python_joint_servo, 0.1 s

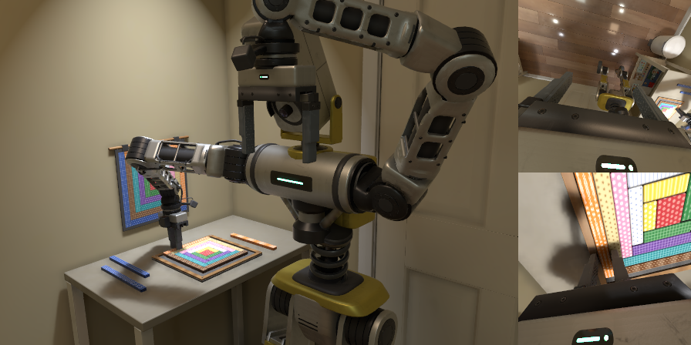R joints 102 62 116 86 -104 -58 38, -10 -631 31, 0 9 -100, -1 100 9, 25. L joints 159 32 -124 86 -36 105 -136, 359 184 510, 0 0 -100, 0 -100 0, 110. Torso joints 472. Base. Camera 851 624 628, -70 -68 -22, -69 72 -3
right.servo_j([1.774, 1.089, 2.017, 1.501, -1.820, -1.009, 0.664])
right.gripper.move(0.025)
left.servo_j([2.783, 0.550, -2.169, 1.499, -0.626, 1.838, -2.382])
left.gripper.move(0.110)
torso.move(0.472)
base.move(0.000, 0.000, 0.000)

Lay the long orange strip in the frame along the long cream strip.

right.servo_j([1.788, 1.068, 1.970, 1.525, -1.809, -1.043, 0.656])
right.gripper.move(0.034)
left.servo_j([2.783, 0.551, -2.170, 1.499, -0.627, 1.838, -2.382])
